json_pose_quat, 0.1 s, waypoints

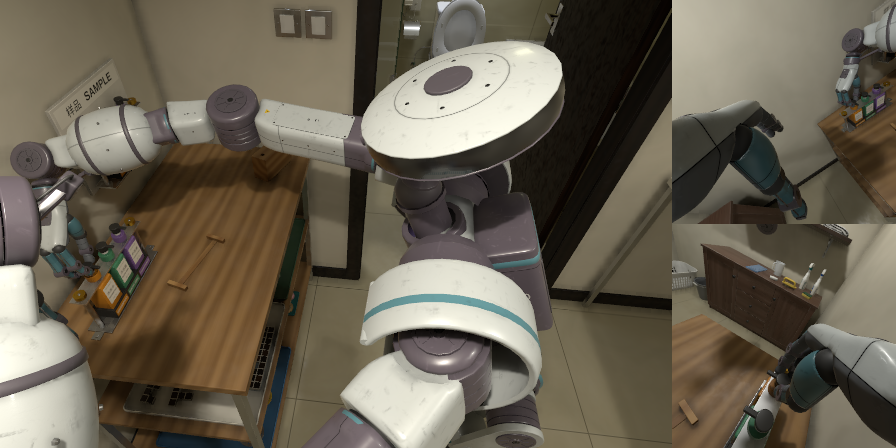R 861 4 1003, -17 -2 -99, -21 98 2, 14, tips 22 40 152, 34 76 155, 9 72 153. L 605 307 1307, 0 0 -100, -100 0 0, 119, tips 22 14 152, 30 -130 154, 6 -130 154. Base. Camera 157 497 1761, 14 -70 -70, -98 -20 1
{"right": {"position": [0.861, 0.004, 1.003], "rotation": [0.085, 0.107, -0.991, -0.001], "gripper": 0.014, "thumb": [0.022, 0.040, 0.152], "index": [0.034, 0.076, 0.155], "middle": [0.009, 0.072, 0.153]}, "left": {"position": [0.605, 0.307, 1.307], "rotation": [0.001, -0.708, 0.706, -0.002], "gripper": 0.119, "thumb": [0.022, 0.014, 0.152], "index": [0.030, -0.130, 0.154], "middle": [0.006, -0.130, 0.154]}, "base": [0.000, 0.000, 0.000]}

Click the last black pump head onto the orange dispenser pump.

{"right": {"position": [0.861, 0.004, 1.008], "rotation": [0.087, 0.107, -0.990, 0.000], "gripper": 0.000, "thumb": [0.023, 0.068, 0.141], "index": [0.031, 0.060, 0.149], "middle": [0.008, 0.059, 0.148]}, "left": {"position": [0.608, 0.307, 1.306], "rotation": [0.000, -0.707, 0.707, 0.000]}, "base": [-0.001, 0.000, 0.000]}
